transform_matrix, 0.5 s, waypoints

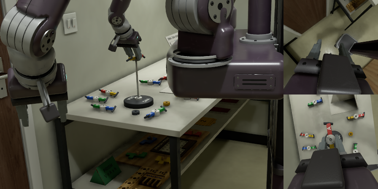R 415 -610 1015, -14 -55 -83, -97 26 -1, 30. L 348 330 1097, 27 -54 -80, -89 -45 0, 60. Base. Camera -20 986 1350, 24 -93 -29, -97 -24 -6
right matrix: -0.221 -0.966 -0.137 0.415 -0.795 0.260 -0.548 -0.610 0.565 -0.012 -0.825 1.015; gripper: 0.030
left matrix: 0.354 -0.894 0.274 0.348 -0.713 -0.447 -0.540 0.330 0.605 -0.004 -0.796 1.097; gripper: 0.060
base: 0.000 0.000 0.000

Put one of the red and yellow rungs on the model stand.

right matrix: -0.214 -0.965 -0.151 0.416 -0.768 0.262 -0.585 -0.608 0.604 -0.009 -0.797 0.901; gripper: 0.020
left matrix: 0.354 -0.894 0.274 0.348 -0.714 -0.447 -0.539 0.329 0.605 -0.005 -0.796 1.098
